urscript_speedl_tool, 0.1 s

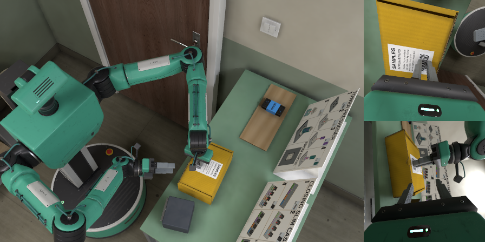R -90 1424 577, 99 16 3, 16 -98 -8, 60. L 28 1465 619, 2 100 -3, -90 3 44, 14. Base. Camera 1567, -3 87 49, 100 3 0

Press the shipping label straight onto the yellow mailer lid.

speedl(in_tool([-0.005, -0.001, 0.003, 0.00, 0.00, 0.00]), a=5) # right
rq_move(115) # right
speedl(in_tool([0.002, -0.002, 0.007, 0.00, 0.00, 0.00]), a=5) # left
rq_move(223) # left
set_base([0.000, 0.000, 0.00])
